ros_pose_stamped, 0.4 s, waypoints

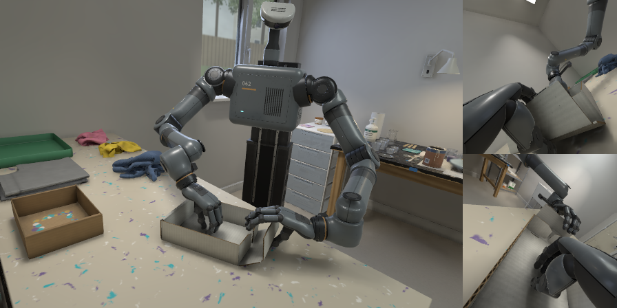R 530 -11 21, 3 9 -100, 11 99 9, 16, tips 17 31 123, 25 63 125, 6 63 124, -14 63 121. L 547 152 61, 21 -73 -65, -24 60 -76, 79, tips 16 2 123, 28 -94 125, 6 -94 125, -17 -94 121. Base. Camera 1173 293 482, -89 -34 -31, -38 92 7
right_pose: {position: {x: 0.5299, y: -0.0112, z: 0.0209}, orientation: {x: 0.056, y: 0.997, z: 0.047, w: 0.011}}
right_gripper: {position: 0.0156}
right_thumb: {thumb_x: 0.0168, thumb_y: 0.0309, thumb_z: 0.1234}
right_index: {index_x: 0.0250, index_y: 0.0632, index_z: 0.1248}
right_middle: {middle_x: 0.0056, middle_y: 0.0627, middle_z: 0.1244}
right_ring: {ring_x: -0.0140, ring_y: 0.0631, ring_z: 0.1207}
left_pose: {position: {x: 0.5467, y: 0.1524, z: 0.0611}, orientation: {x: -0.157, y: 0.893, z: -0.419, w: 0.043}}
left_gripper: {position: 0.0790}
left_thumb: {thumb_x: 0.0158, thumb_y: 0.0015, thumb_z: 0.1231}
left_index: {index_x: 0.0279, index_y: -0.0941, index_z: 0.1248}
left_middle: {middle_x: 0.0056, middle_y: -0.0939, middle_z: 0.1247}
left_ring: {ring_x: -0.0168, ring_y: -0.0943, ring_z: 0.1211}
base: {forward: 0.0000, left: 0.0000, turn_left: 0.000}

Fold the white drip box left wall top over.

right_pose: {position: {x: 0.5293, y: -0.0150, z: 0.0009}, orientation: {x: 0.056, y: 0.997, z: 0.050, w: 0.005}}
right_gripper: {position: 0.0278}
right_thumb: {thumb_x: 0.0149, thumb_y: 0.0182, thumb_z: 0.1258}
right_index: {index_x: 0.0247, index_y: 0.0639, index_z: 0.1248}
right_middle: {middle_x: 0.0056, middle_y: 0.0629, middle_z: 0.1244}
right_ring: {ring_x: -0.0143, ring_y: 0.0631, ring_z: 0.1207}
left_pose: {position: {x: 0.5454, y: 0.1475, z: 0.0676}, orientation: {x: -0.130, y: 0.891, z: -0.434, w: 0.037}}
left_gripper: {position: 0.0784}
left_thumb: {thumb_x: 0.0173, thumb_y: 0.0000, thumb_z: 0.1234}
left_index: {index_x: 0.0283, index_y: -0.0942, index_z: 0.1248}
left_middle: {middle_x: 0.0056, middle_y: -0.0941, middle_z: 0.1247}
left_ring: {ring_x: -0.0173, ring_y: -0.0944, ring_z: 0.1211}
